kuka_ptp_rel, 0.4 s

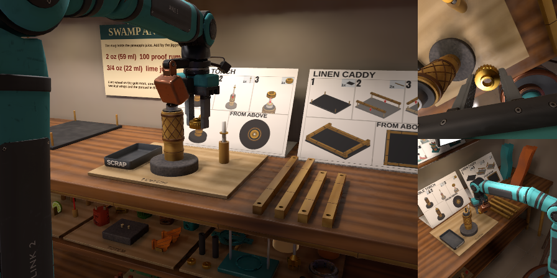R joints 9 2 97 0 81 -155, 670 -101 163, 0 0 -100, -56 -83 0, 41. Camera -226 -294 364, 95 17 -26, 18 -98 -2

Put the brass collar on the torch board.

PTP_REL {A1 2.67, A2 0.34, A3 8.84, A4 0.24, A5 -9.07, A6 -3.19}
GRIP(30.7)
